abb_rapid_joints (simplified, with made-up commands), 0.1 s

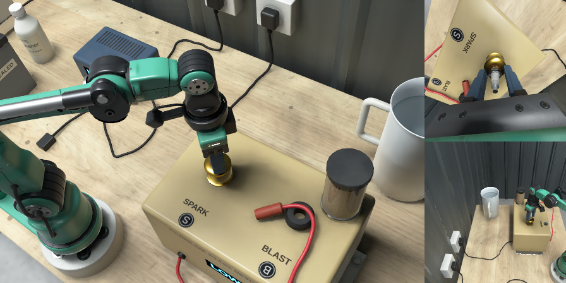R joints 49 -7 89 0 90 -7, 180 -210 1129, 1 0 -100, 68 74 0, 30. Camera -75 -465 1679, 41 41 -82, 57 -81 -12
MoveAbsJ [49.5,-7.1,88.5,0.2,89.6,-7.0], v10, fine, tool0;
g_MoveTo 29.7;

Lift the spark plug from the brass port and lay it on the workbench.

MoveAbsJ [49.4,-7.1,88.5,0.0,89.5,10.1], v10, fine, tool0;
g_MoveTo 0.0;
